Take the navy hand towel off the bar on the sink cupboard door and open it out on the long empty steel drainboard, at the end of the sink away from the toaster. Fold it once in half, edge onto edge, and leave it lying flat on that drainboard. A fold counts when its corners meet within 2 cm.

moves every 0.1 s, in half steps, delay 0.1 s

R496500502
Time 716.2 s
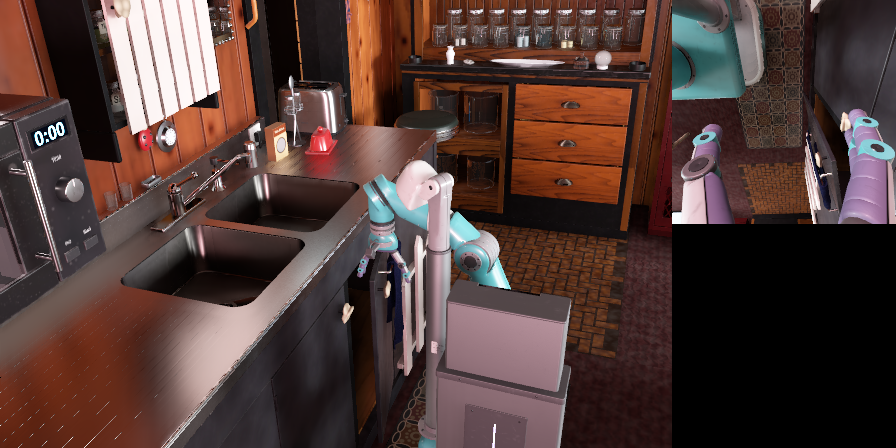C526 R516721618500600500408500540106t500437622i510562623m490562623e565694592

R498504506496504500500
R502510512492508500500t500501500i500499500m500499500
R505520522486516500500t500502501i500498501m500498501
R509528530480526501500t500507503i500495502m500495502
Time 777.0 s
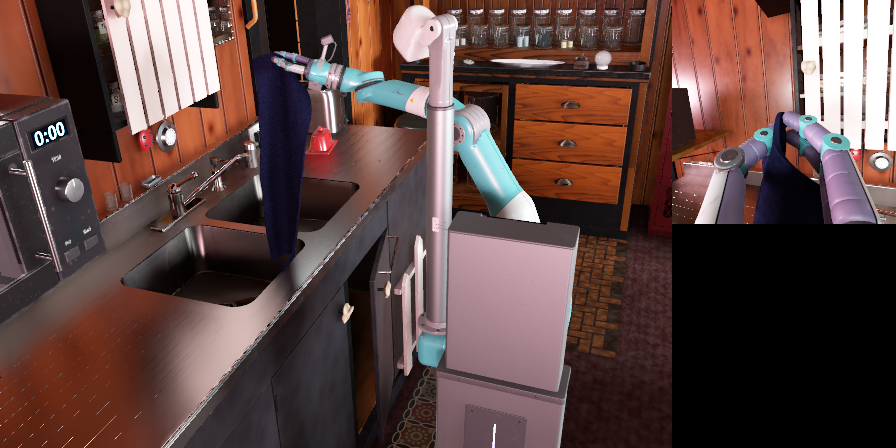C526 R459586649407466512513501599000t500494623i510506624m490506624e557623604

R466464433504488508500
R464470431504488508500
R462476429504486506500
R462484427504486504500
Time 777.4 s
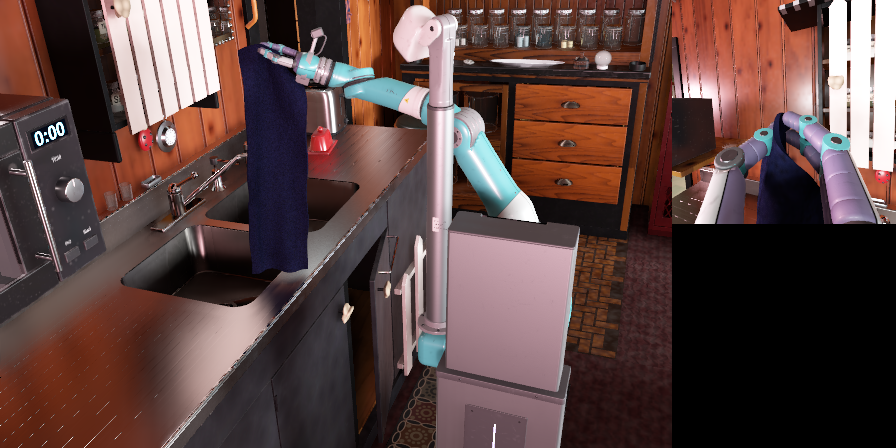C526 R453579634408461504505499600000t500494623i510506624m490506624e554623600

R462492423504486504500
R462498421504484504500
R462502421504484504500
R460504421504484504500
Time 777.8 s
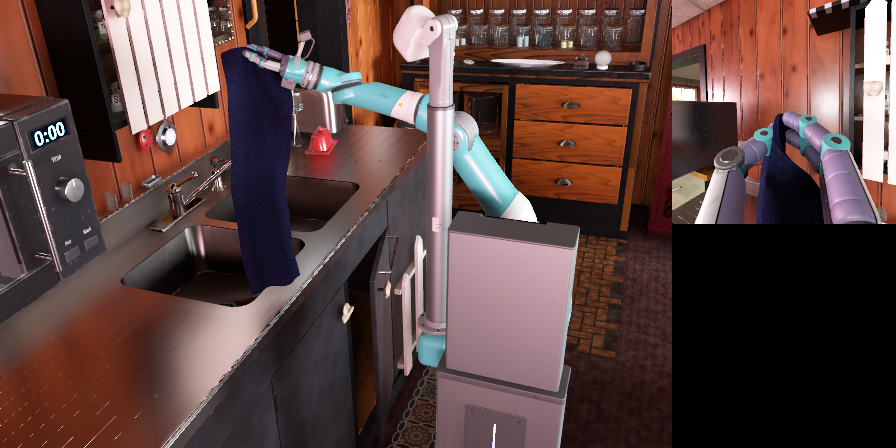C526 R447578616409458493494496600000t500494623i510506624m490506624e550624596

R460504421504484502500
R462502425504486502500
R466500431502486502500
R468500439502488502500
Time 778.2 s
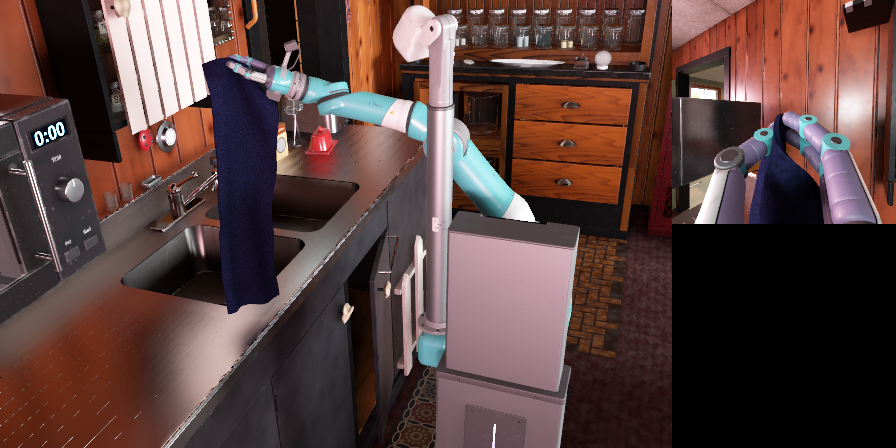C526 R440579599412456483484494599000t500494623i510506624m490506624e545627592

R469502445502488502500
R471502451502490502500
R473498457502492502500
R475498465502492502500
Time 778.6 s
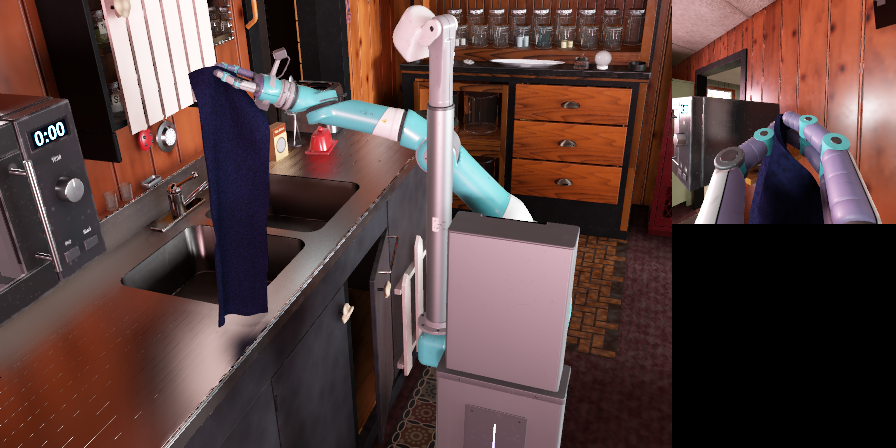C526 R436579587414455476477492597000t500494623i510506624m490506624e540630589

R477498471
R479498477500494502500
R480496483
R482496492502496500500
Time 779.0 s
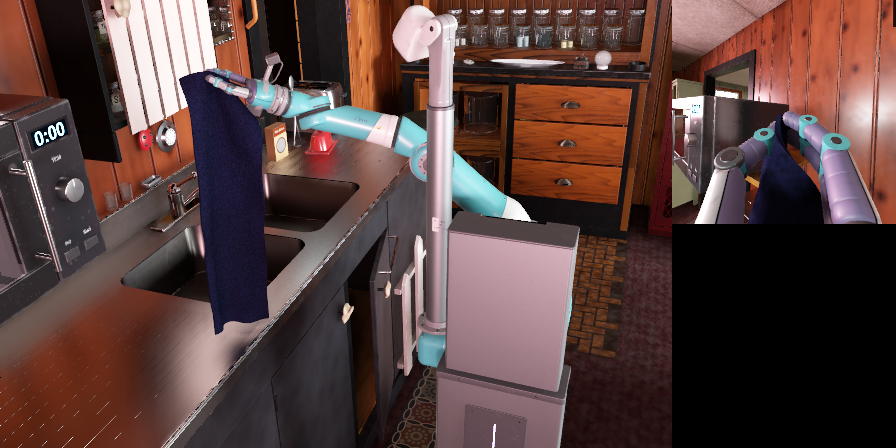C526 R434580580416454472473491596000t500494623i510506624m490506624e537633587

R486496498
R488494502
hold
hold
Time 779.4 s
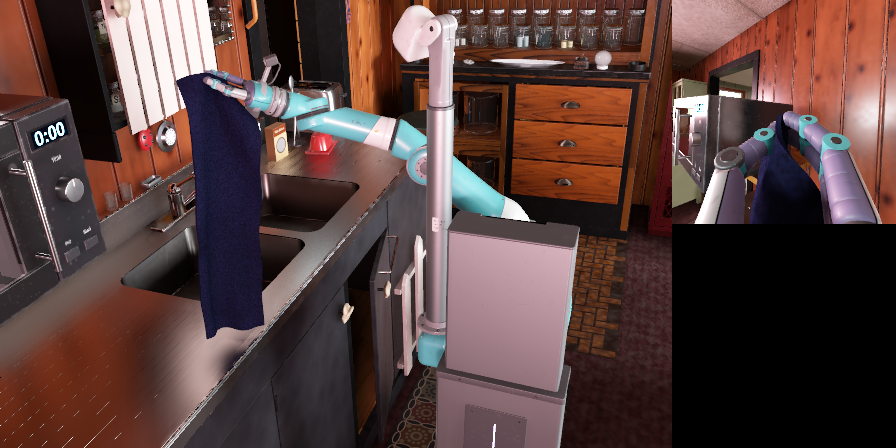C526 R433580579416454471472490596000t500494623i510506624m490506624e536634587

hold
hold
hold
hold
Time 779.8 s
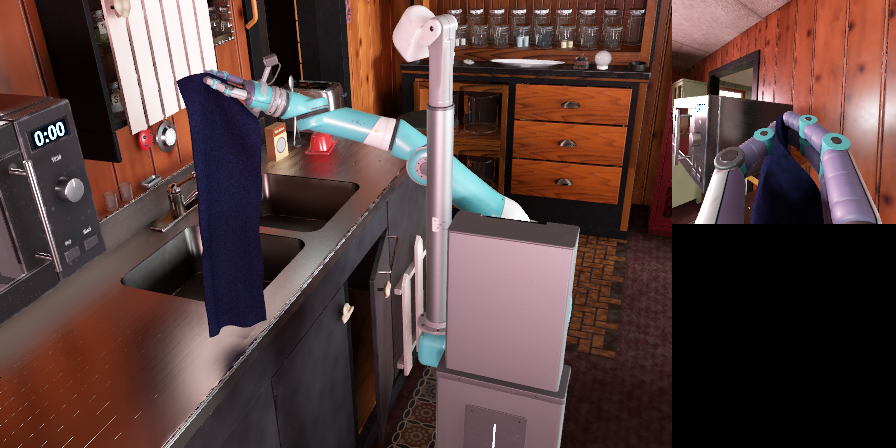C526 R433580579416454471472490596000t500494623i510506624m490506624e536634587

hold
hold
hold
hold
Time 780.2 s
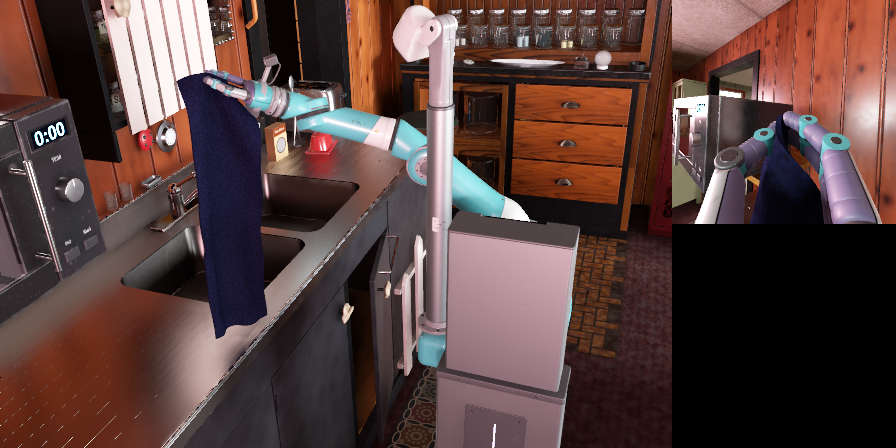C526 R433580579416454471472490596000t500494623i510506624m490506624e536634587

hold
hold
hold
hold
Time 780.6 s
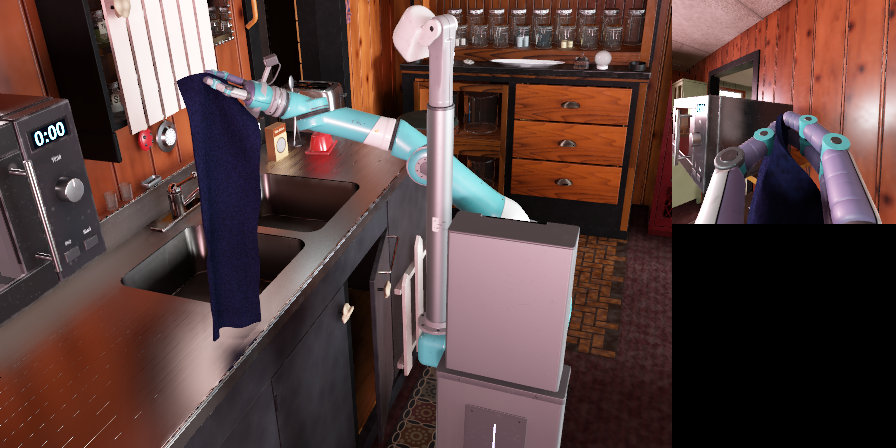C526 R433580579416454471472490596000t500494623i510506624m490506624e536634587

hold
hold
hold
hold
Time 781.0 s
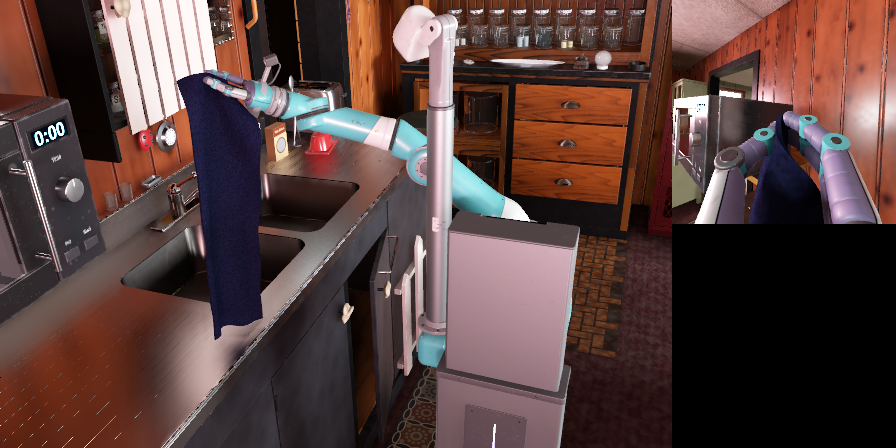C526 R433580579416454471472490596000t500494623i510506624m490506624e536634587

hold
hold
hold
hold
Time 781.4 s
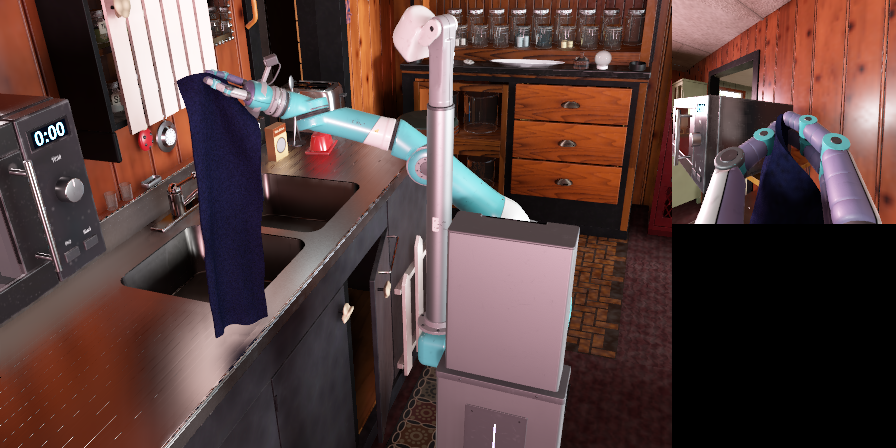C526 R433580579416454471472490596000t500494623i510506624m490506624e536634587

hold
hold
hold
hold
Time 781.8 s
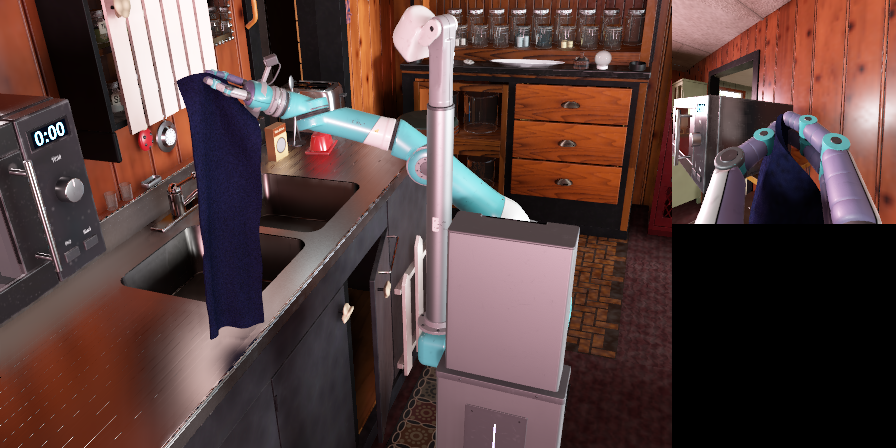C526 R433580579416454471472490596000t500494623i510506624m490506624e536634587

hold
hold
hold
hold
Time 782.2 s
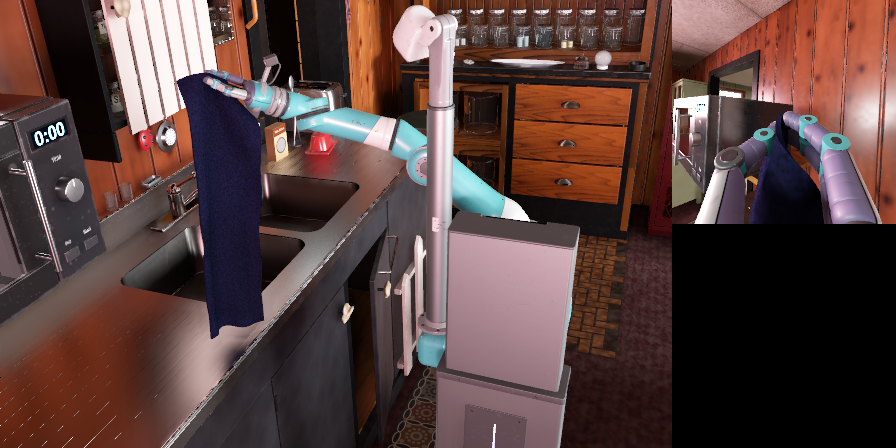C526 R433580579416454471472490596000t500494623i510506624m490506624e536634587

hold
hold
hold
hold
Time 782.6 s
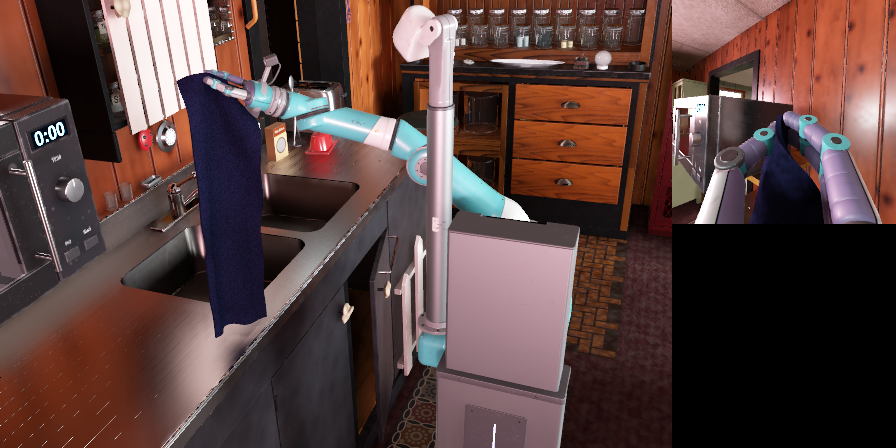C526 R433580579416454471472490596000t500494623i510506624m490506624e536634587

hold
hold
hold
hold
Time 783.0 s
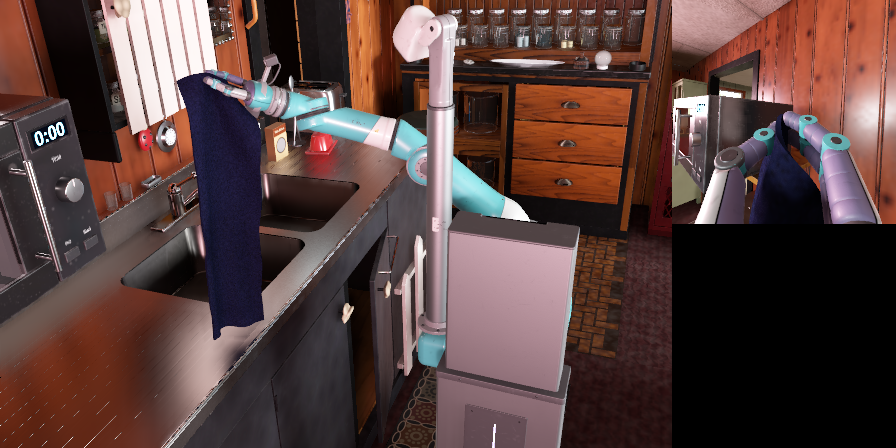C526 R433580579416454471472490596000t500494623i510506624m490506624e536634587

hold
hold
hold
hold
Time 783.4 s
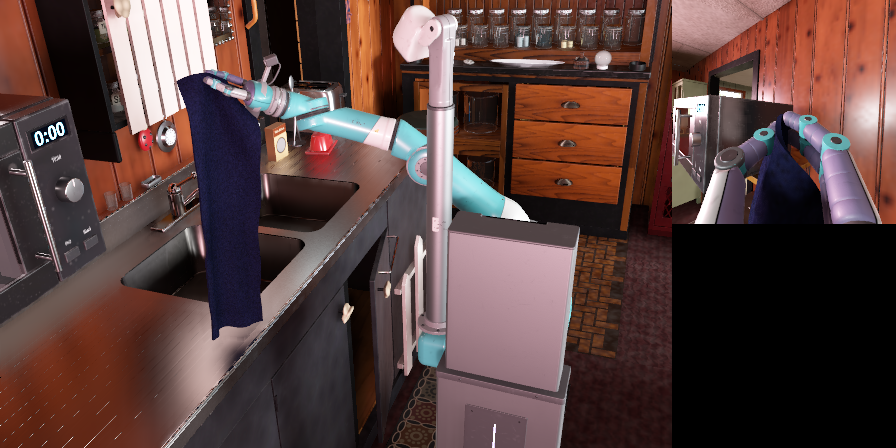C526 R433580579416454471472490596000t500494623i510506624m490506624e536634587

hold
hold
hold
hold
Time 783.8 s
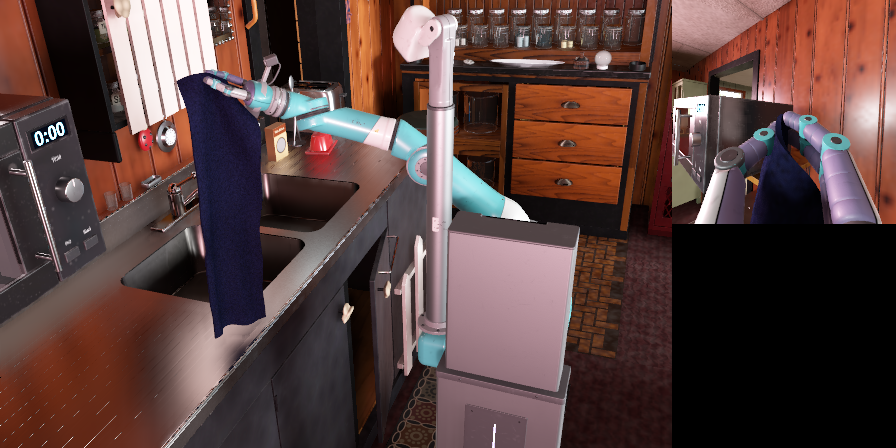C526 R433580579416454471472490596000t500494623i510506624m490506624e536634587

hold
hold
hold
hold
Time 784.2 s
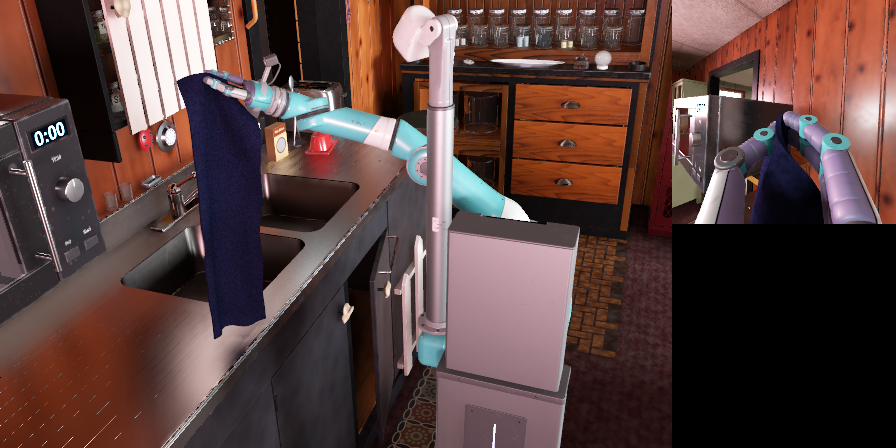C526 R433580579416454471472490596000t500494623i510506624m490506624e536634587

hold
hold
hold
hold
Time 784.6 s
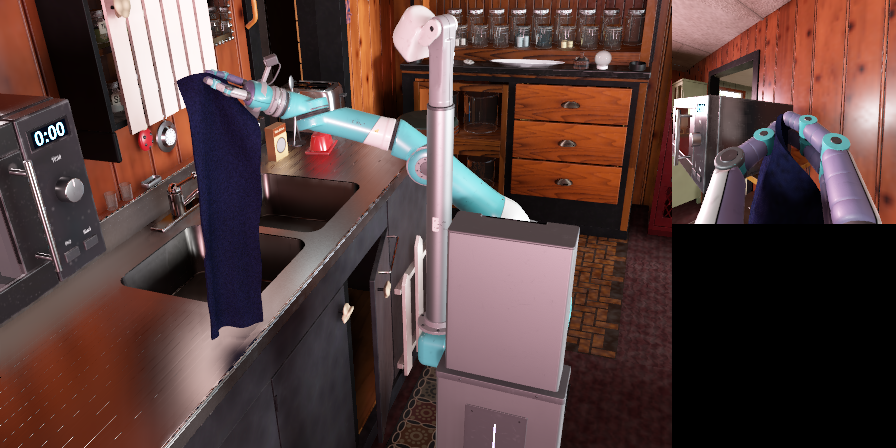C526 R433580579416454471472490596000t500494623i510506624m490506624e536634587

R488494504496498498500
R488494504492498498500
R488494504486494496500
R488496506482492494500
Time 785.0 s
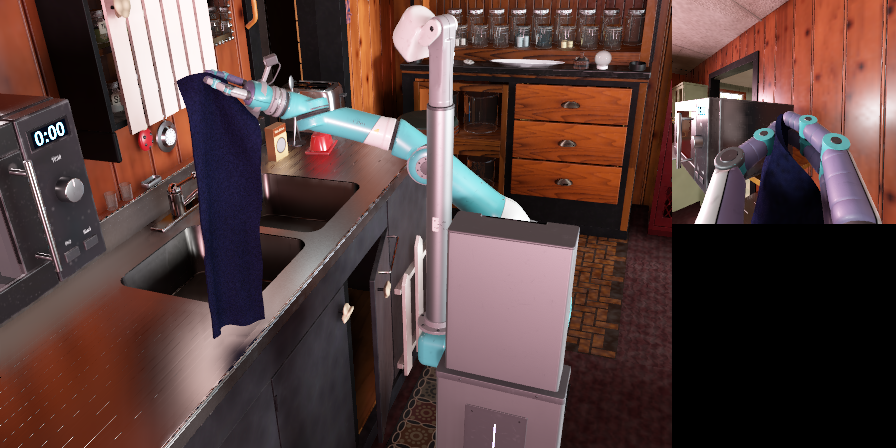C526 R433580579416454472470496595000t500494623i510506624m490506624e537633587

R490496506478490493500
R490494506474488491500
R490494506472488489500
R490494508470486489500
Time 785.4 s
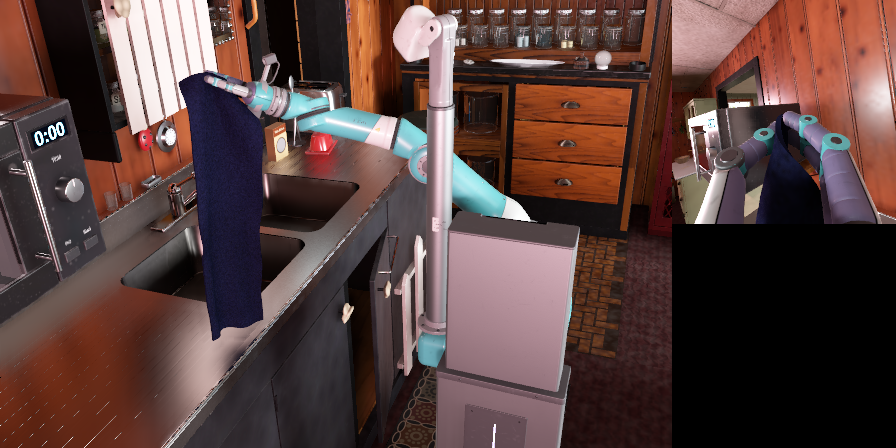C526 R434580580415455473463515592000t500494623i510506624m490506625e538632587

R490496506470486489500
R490496506470486489500
R492494506470486489500
R492494508472488491500
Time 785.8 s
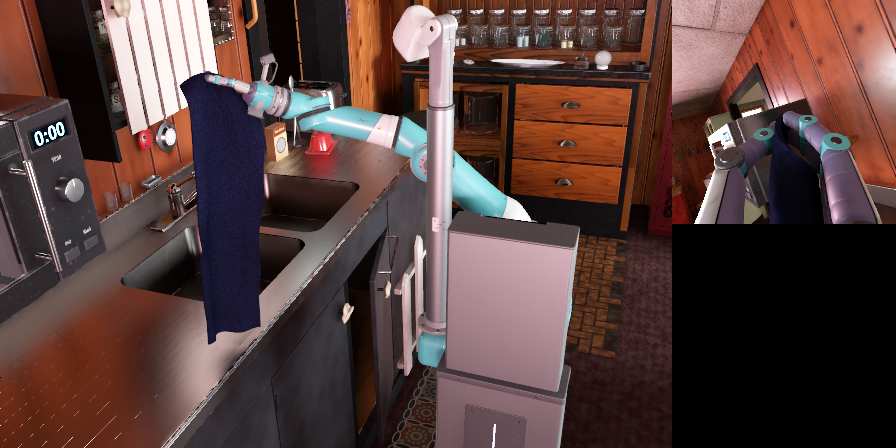C526 R434580581414455474456537582000t500494623i510506624m490506625e539631587

R490496508476490491500
R490496506480492493500
R490494504486494496500
R490494504490494496500
